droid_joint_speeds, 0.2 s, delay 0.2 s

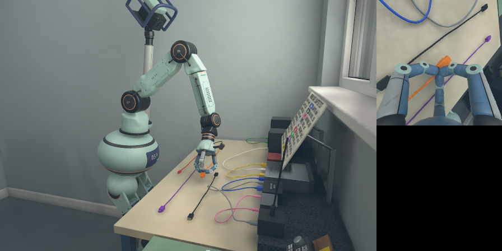R joints 6 38 119 106 -36 33, 400 -188 43, 1 -58 -81, -86 -41 29, 3, tips 0 -11 131, 7 4 129, -8 5 132. Torso joints 286. Base. Camera 693 -1206 487, -32 92 -21, 95 32 -3

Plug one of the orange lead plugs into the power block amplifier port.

[-0.33, -0.15, 0.14, -0.74, 0.16, 0.01, 1.00, 0.000, 0.000, 0.000, -0.005, -0.008, -0.003, 0.000, 0.000, 0.000, 0.000, -0.002, 0.000, 0.00]
